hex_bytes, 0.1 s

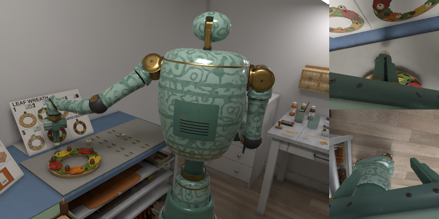R 467 741 1420, 0 100 0, 97 0 -26, 110. L -549 658 1265, 0 100 0, 88 0 48, 4. Base. Camera 1530, 2 33 94, 100 -6 0

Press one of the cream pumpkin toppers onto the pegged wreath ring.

8008008008008008000007097F37A5800800800FDA800800800
